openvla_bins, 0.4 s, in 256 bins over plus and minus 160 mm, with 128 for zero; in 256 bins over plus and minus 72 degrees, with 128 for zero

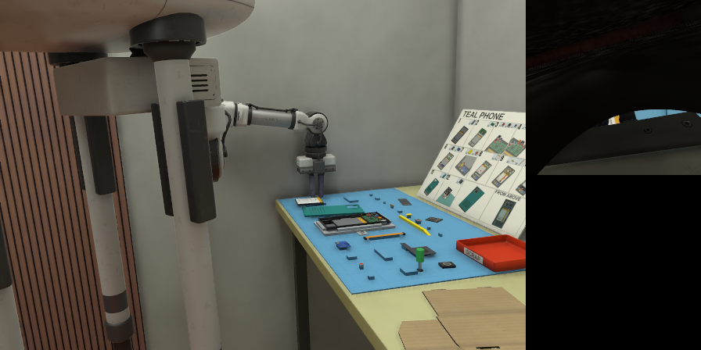R 168 60 1293, 6 97 24, 99 -8 11, 14. Base. Camera 346, -6 -98 -20

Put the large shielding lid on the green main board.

140 116 90 128 128 128 23 128 128 128
